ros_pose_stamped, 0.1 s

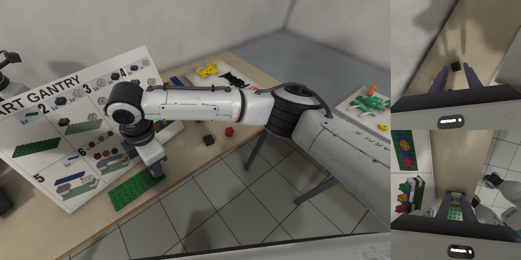R 375 91 831, 0 0 -100, -85 -53 0, 30. L 589 474 856, 16 -6 -99, -33 -95 0, 48. Base. Head -6 52. Camera 145 -8 1292, 62 -6 -78, -10 -100 0
right_pose: {position: {x: 0.3752, y: 0.0910, z: 0.8312}, orientation: {x: 0.875, y: -0.484, z: -0.002, w: 0.002}}
right_gripper: {position: 0.0303}
left_pose: {position: {x: 0.5889, y: 0.4736, z: 0.8564}, orientation: {x: 0.983, y: -0.165, z: 0.084, w: 0.014}}
left_gripper: {position: 0.0483}
base: {forward: 0.0000, left: 0.0000, turn_left: 0.000}
head: {pan: -0.100, tilt: 0.901}

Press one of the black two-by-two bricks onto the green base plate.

right_pose: {position: {x: 0.3753, y: 0.0910, z: 0.8312}, orientation: {x: 0.875, y: -0.484, z: -0.001, w: 0.002}}
right_gripper: {position: 0.0157}
left_pose: {position: {x: 0.5888, y: 0.4736, z: 0.8563}, orientation: {x: 0.983, y: -0.166, z: 0.083, w: 0.014}}
base: {forward: -0.0001, left: -0.0001, turn_left: 0.000}
